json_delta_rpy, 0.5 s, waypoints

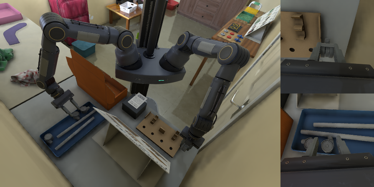R 334 -462 67, 41 61 -68, 83 -56 0, 47. L 559 161 63, 9 -2 -100, 73 69 5, 31. Base. Camera 857 -229 868, -63 16 -76, 9 99 13

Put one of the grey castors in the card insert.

{"right": {"position": {"x": 0.2, "y": 0.0, "z": -0.4}}, "left": {"position": {"x": -11.3, "y": -62.6, "z": -1.8}, "rotation": {"roll": -23.9, "pitch": -17.7, "yaw": 5.8}, "grip": 0.00}, "base": {"forward": 0.1, "left": -0.2, "turn_left": 0.0}}
